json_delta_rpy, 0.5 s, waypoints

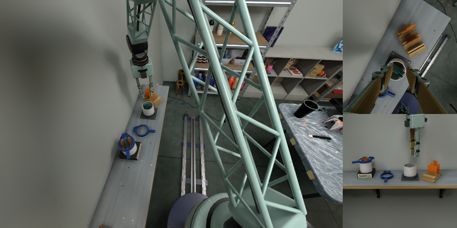R 714 445 181, 0 0 -100, 36 -93 0, 44. Camera 55 216 802, 62 5 -78, 9 -100 0

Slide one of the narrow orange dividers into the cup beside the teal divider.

{"arm": {"position": {"x": 110.5, "y": -5.4, "z": -8.6}, "rotation": {"roll": 1.1, "pitch": -2.2, "yaw": 33.5}}}
